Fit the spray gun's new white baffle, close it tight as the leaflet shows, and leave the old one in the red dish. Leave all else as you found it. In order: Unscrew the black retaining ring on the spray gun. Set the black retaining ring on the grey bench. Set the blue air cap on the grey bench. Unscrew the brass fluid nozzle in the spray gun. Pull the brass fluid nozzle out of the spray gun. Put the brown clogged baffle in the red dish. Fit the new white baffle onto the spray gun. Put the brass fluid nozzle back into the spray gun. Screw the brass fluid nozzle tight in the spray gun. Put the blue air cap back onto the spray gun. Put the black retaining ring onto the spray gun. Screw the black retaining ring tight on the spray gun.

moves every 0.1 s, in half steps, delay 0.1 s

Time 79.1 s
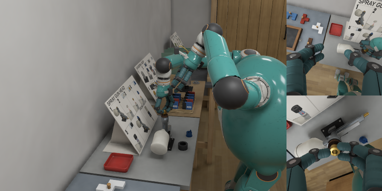C521 R516629547500600500566500575012t500485629i512513631m488514631e552582611 L523579498444582505508500600043t500531645i512470647m488470647e555561426

Rt500505498i500494496
Rm500494497
Rt500506498i500493497
R500498500
R500488500i500493496
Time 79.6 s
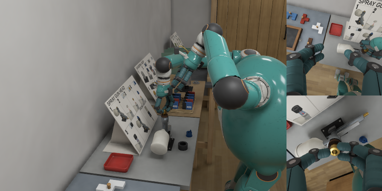C521 R516629547500600500566500575012t500485630i512513631m488514631e552582611 L523579498444582505508500600043t500531645i512470647m488470647e555561426

R502474500
R501460502501502502500
R503448505501504504500
R507436512500506510500
R514426520501508515500t500505498i500494496m500495497e511448530
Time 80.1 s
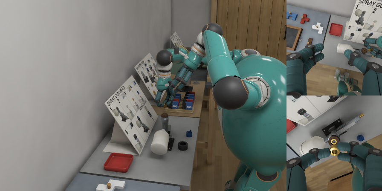C521 R516617548496600500568503573012t500485630i512513631m488514631e552576612 L523579498444582505508500600043t500531645i512470647m488470647e555561426

R520426534500510516500e520430544
R528430544500512516500e525432556 L500502502
R533440551500512516500e526452562 L498510516500500498500
R535448558498512516500e527468566 L494520532500500494500e434514535
R536454564498512516500i500493496m500494496 L487526552499500487500e414508557
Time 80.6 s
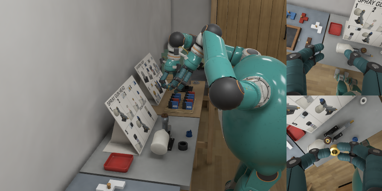C521 R524600560480598501574514565012t500484630i512513631m488514631e559562627 L523582501445584505509499600043t500531645i512470647m488470647e548562430

R539458567498512516500i500494496m500495497e544464573 L486530573497500481500e409498576
R541466568498512516500e552458573 L484532589496502476500e417488587
R544470571498510516500e556466574 L484532597498502475500e433480586
R544474571498510516500 L484536597498502473500e447480582
R542474570498512516500 L483542595498502473500e460478579
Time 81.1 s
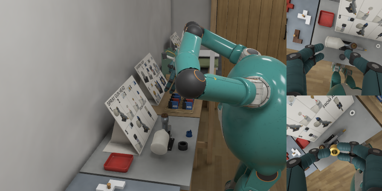C521 R535591579464593502577528557012t500484630i512513631m488514631e573553648 L520591524465594503510500600043t500531645i512470647m488470647e528559452

R542476570496512516500 L482550588498502473500e461496575
R544478573496510517500 L482560580498502473500e457520572
R544478573496510517500 L485576568498502473500
R542478572496510516500 L488586555498500473500
R539474565497510514500i500493496m500494496 L491584535499500477500
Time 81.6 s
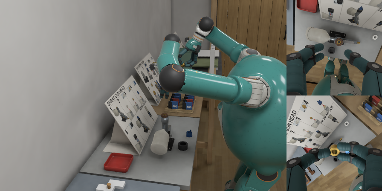C521 R546584598450586503577543548012t500484630i512513631m488514631e593553666 L516609545490600500511501599043t500531645i512470647m488470647e517565471

R538474561497508512500m500495497 L493578519500502482500
R531476549498504508500 L496560509501502488500
R520480534499502504500 L499542504
R508488516 L500522500
R502496507 L500508498500500500500
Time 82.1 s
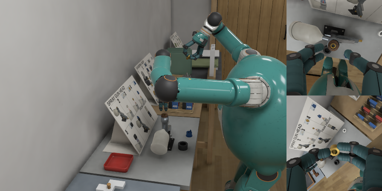C521 R553579609444583503575549544012t500484630i512513631m488514631e608554674 L516623547500600500512500599043t500531645i512470647m488470647e515573473

R500500500
L500500500
L500502500
L500514500
L500526500
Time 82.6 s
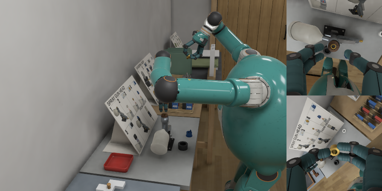C521 R553579609444583504575549544012t500484630i512513631m488514631e608554674 L516624547500600500512500599043t500531645i512470647m488470647e515574473

L502532500
L500530500
L500528500
L500524500
hold
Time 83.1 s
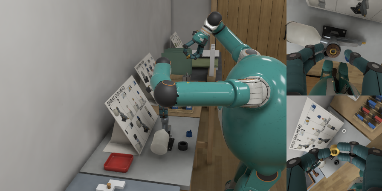C521 R553579609444583504575549544012t500484630i512513631m488514631e608554674 L516632547500600500512500599043t500531645i512470647m488470647e514578472

L500504500
hold
hold
L502502499t500492500i500509500m500509500
L504504499500498500500t500497500i500503500m500503500
L504504499t500486496i500511497m500511497
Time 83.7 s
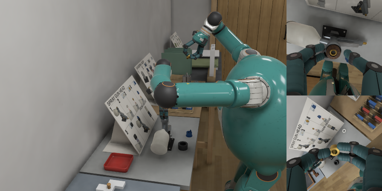C521 R553579609444583504575549544012t500484630i512513631m488514631e608554674 L517633547500600500511500599034t500526645i512475647m488475647e514578472

L502502500500500500500t500495500i500505500m500505500
hold
Lt500501501i500500501m500500501
Lt500487495i500510497m500510497
L500498500t500475488i500519492m500519492
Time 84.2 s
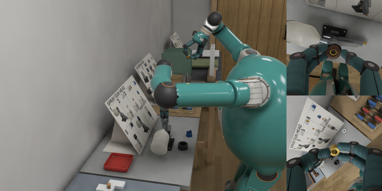C521 R553579609444583504575549544012t500484630i512513631m488514631e608554674 L517633547500600500511500599024t500520644i512479646m488479646e514578472

L500490500t500473486i500522491m500521491
L500478500t500474487i500523491m500522491
L497470497t500475488
L490472489500498500500m500522491
L469478476500494500500
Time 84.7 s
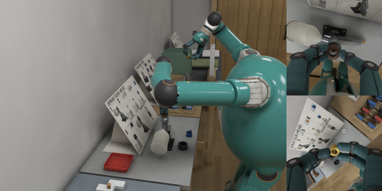C521 R553579609444583504575549544012t500484630i512513631m488514631e608554674 L516628546500600500510500599020t500518643i512480646m488480646e515576471

L447486464500488500500
L430496450500480500500e516492461
L420502441500476500500
L414510438500474500500
L414518440500472500500
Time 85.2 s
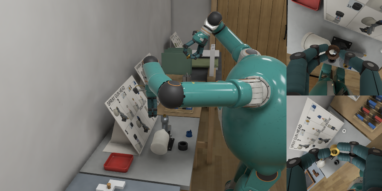C521 R553579609444583504575549544012t500484630i512513631m488514631e609554674 L497627533500600500492500600020t500518643i512480646m488480646e519575461

L414520440500472500500
L414524440500472502500
L417532442500474502500
L419538443500474502500
L423546446500472500500
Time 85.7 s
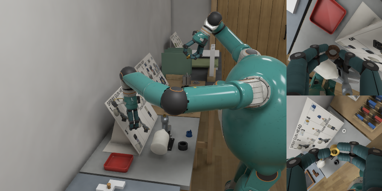C521 R553579609444583504575549544012t500484630i512513631m488514631e609554674 L474635517500600500467500595020t500518643i512480646m488480646e520579458

L428554449500474500500
L442562459500478502500
L458564471500482502500
L475556484500488502500
L489540493500494502500
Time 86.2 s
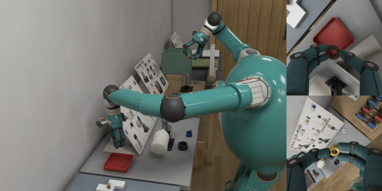C521 R553579609444583504575549544012t500484630i512513631m488514631e608554674 L460651508501600500450500587020t500518643i512480646m488480646e518587460

L498520500
hold
hold
L500500500
L500504500
L501516502
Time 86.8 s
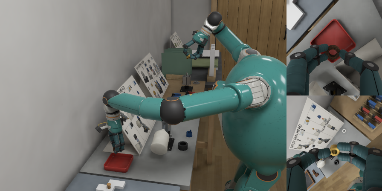C521 R553579609444583504575549544012t500484630i512513631m488514631e608554674 L460653507500600500449500586020t500518643i512480646m488480646e518588460

L503532505
L505544505
L503548503
L501542502
L500534502
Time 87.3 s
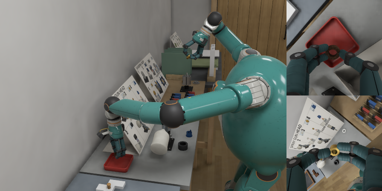C521 R553579609444583504575549544012t500484630i512513631m488514631e608554674 L461663508500600500449500586020t500518643i512480646m488480646e518593461

L500530500
L500526498
L500514500
hold
Lt500476489
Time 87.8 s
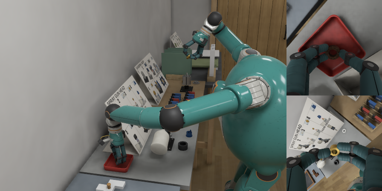C521 R553579609444583504575549544012t500484630i512513631m488514631e608554674 L461669509500600500450500586020t500518643i512480646m488480646e518596461

hold
hold
L500504500
L500506500
L500508500t500476490i500521492m500520492
